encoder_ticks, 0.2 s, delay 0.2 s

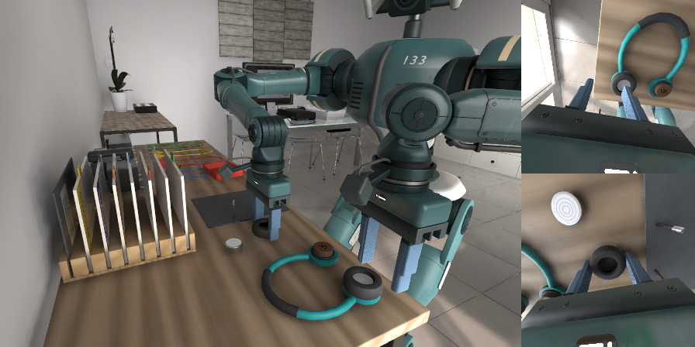R joints 87 22 -103 96 -94 76 -92, 436 -47 792, 0 0 -100, -21 -98 0, 58. L joints 82 50 -83 104 -95 91 -143, 456 224 861, 0 -1 -100, -29 -96 1, 52. Torso joints 317. Base. Camera 790 375 1105, -59 -74 -33, -78 62 2
3039,2294,877,3146,974,2914,1001,58,2978,2621,1098,3233,969,3083,420,52,317,0,0,2048

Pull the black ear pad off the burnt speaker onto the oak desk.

3036,2293,874,3144,971,2911,1001,70,2978,2620,1098,3233,969,3084,420,52,316,0,0,2048
